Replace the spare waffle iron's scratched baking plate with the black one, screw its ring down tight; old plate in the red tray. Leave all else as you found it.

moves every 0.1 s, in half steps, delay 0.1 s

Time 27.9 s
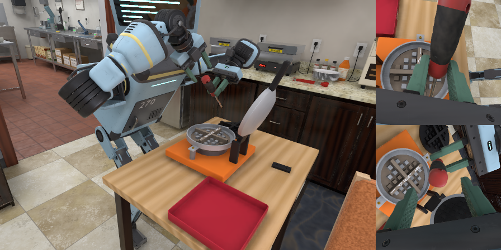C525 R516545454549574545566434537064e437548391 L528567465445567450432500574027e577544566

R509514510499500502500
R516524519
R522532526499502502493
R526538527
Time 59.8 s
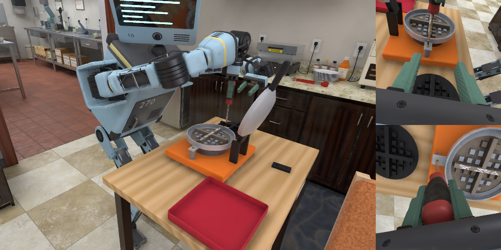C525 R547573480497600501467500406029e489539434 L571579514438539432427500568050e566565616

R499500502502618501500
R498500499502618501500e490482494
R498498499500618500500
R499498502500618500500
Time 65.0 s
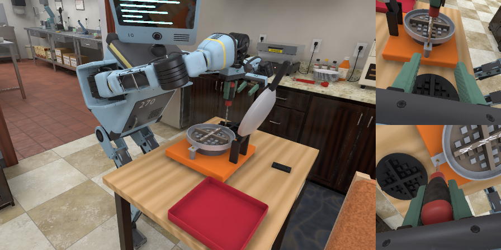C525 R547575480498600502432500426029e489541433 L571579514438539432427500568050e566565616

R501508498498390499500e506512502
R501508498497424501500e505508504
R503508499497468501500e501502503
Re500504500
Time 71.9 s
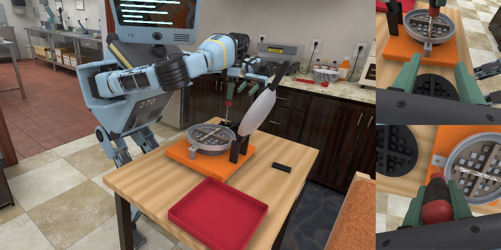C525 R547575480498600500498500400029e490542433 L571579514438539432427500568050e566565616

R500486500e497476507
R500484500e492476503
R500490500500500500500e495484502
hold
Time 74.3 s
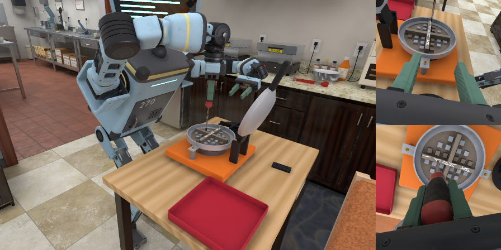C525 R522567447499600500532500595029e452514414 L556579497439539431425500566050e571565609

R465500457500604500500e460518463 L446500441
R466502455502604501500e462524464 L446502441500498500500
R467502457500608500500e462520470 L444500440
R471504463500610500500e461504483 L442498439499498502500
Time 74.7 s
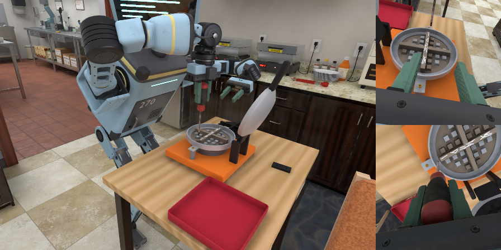C525 R515567439500600501585500552029e445517408 L545579485440539431425500566050e574564601

R477506472500612500500e465488497 L444498440
R484508479502612501500e472480506 L447500443500498500500
R492510488502612501500e481480510 L458500454
R497512497500612500500e489480513 L471498470500498500500
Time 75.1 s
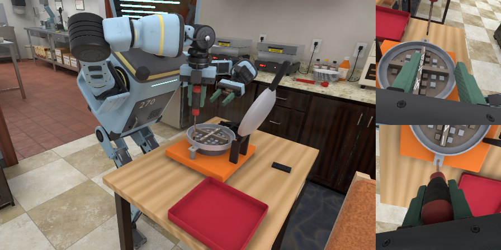C525 R511569433500600501596500471029e438516407 L533579472440539430424500565050e578561588

R500512500500588500500 L485500484
R500504500500542500500
R500500500
hold
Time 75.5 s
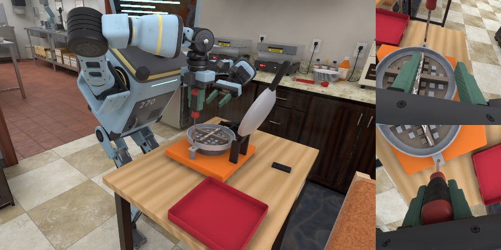C525 R510570433500600500569500428029e436513408 L531579469441539430423500564050e579560583

R500500500500500500500
hold
R500504500
R501510498497500503500e510508495
R501514496e512514492
R501516498e509518488
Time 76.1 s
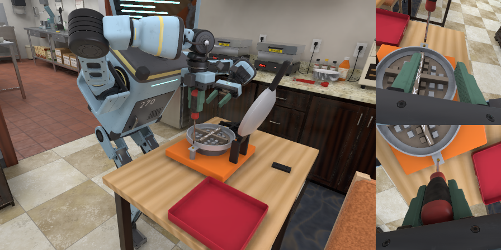C525 R510572432499600499569500428029e437513408 L531578469441539430423500564050e579560583

R499514497e504518489
R498510499e504516489
R498508499e504514491
R500506500499500502500e505514491
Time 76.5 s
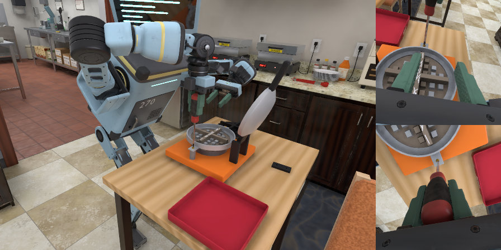C525 R510575432499600499569500428029e438517405 L531578469441539430423500564050e579560583

R500506500e505516491
R500510500e504516491
R498510499500486500500e506526485
R501510498500458500500e507532481
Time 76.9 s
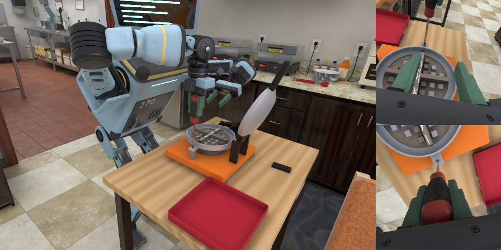C525 R510576432498600498570500429029e439520404 L531579469441539430423500564050e579560583

R501510498500430500500e510544478
R501510498500408500500
R501510498500394500500
R501510498498390499500
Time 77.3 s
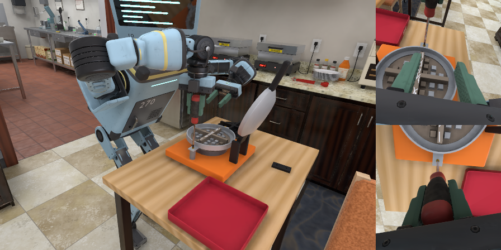C525 R510576432500600498597500477029e441528400 L531579469441539430423500564050e579560583

R501510498498388499500e504522491
R501510498497388501500e503518493
R503510499497390501500e505518493
R501510498497394501500e502516494
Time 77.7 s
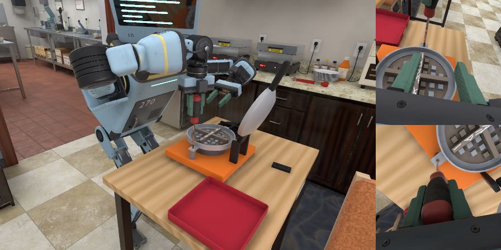C525 R511576432502600498582499557029e441533398 L531579469441539430423500564050e579560583

R501510498500394500500e500516494
R500510500497390501500e503520493
R500510500497390501500e507520494
R500510500497390501500e507522494
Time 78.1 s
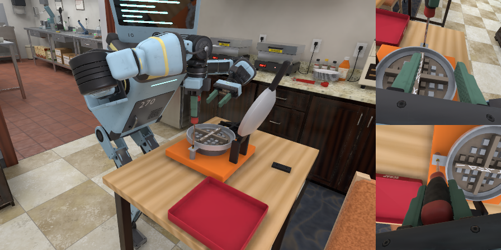C525 R511576433503600500506500600029e442537396 L531579469441539430423500564050e579559583

R499510497497388501500e507524494
R499510497497388501500e507524494
R499510497497390501500e508524495
R499510497497390501500e510520497
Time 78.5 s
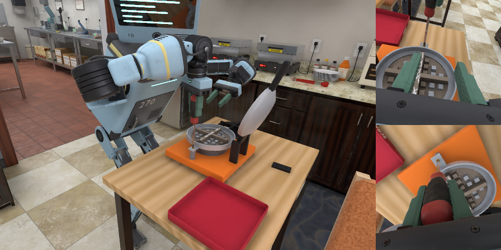C525 R510576433502600502438500579029e443540395 L531578469441539430423500564050e579560583

R499510497497388501500e510520497
R498508499497388501500e513522499
R498508499497390501500e511516500
R498508499499390502500e511516500
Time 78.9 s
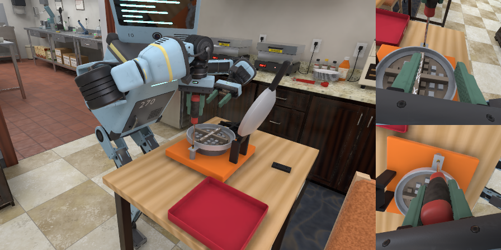C525 R510576433501600502400501508029e445544395 L531579469441539430423500564050e579559583

R499508497499390502500e513516501
R499508497499392502500e509514499
R499508497497394501500e504500501
R499508497497394501500e503494503
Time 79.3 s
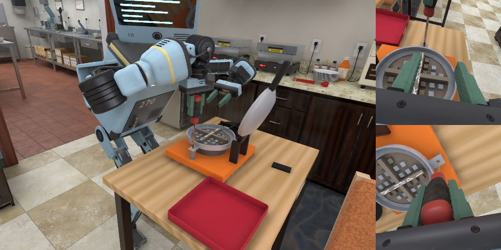C525 R510576432499600502433501426029e447546395 L531578469441539429423500564050e579559583

R499508497497406503500e503494503
R499508497497446503500e502498501
R499508497499482502500e500498500
hold
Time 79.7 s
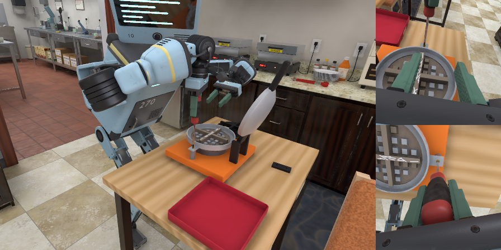C525 R510576432499600501470501405029e447546395 L531578469441539430423500564050e579559583

hold
R500504500
R501500503e500484504
R501496503e500484504
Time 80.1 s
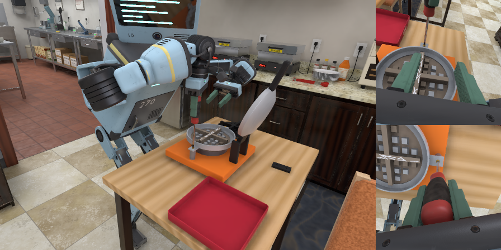C525 R510576432498600501470501405029e447545395 L531579469441539430423500564050e579560583

R501492503497508501500
R499492502500550500500
R499494502500594500500e491486501
R500498500502614501500e487480501
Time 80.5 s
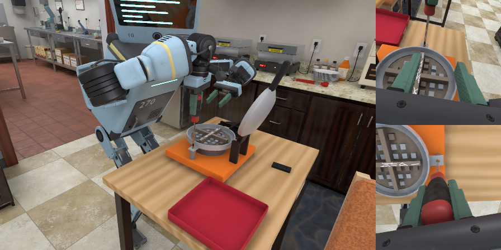C525 R510574433498600501438500422029e446542396 L531579469441539430423500564050e579560583

R500498500502618501500
R500498500500618500500e487482501
R500500500500618500500e486478503
R502500501501618498500
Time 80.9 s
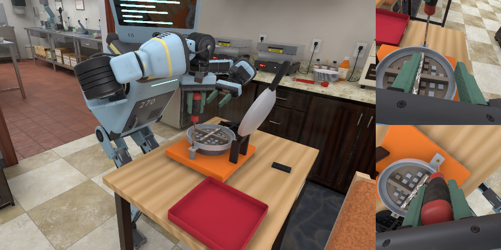C525 R510574433500600502400500499029e443537396 L531579469441539430423500564050e579560583

R502500501500618500500e488480504
R500498500502618501500
R500498500502618501500e488472508
R500500500502618501500
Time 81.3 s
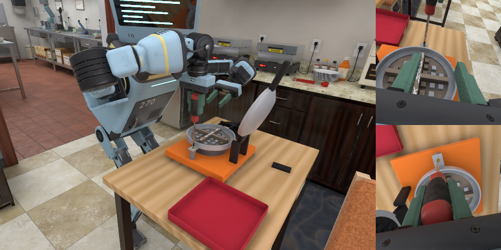C525 R511574433502600502437500577029e441532398 L531579469441539430423500564050e579560583

R502500501500618500500
R503500499500618500500e492474510
R501498498500618500500
R498498499503618499500e491474512
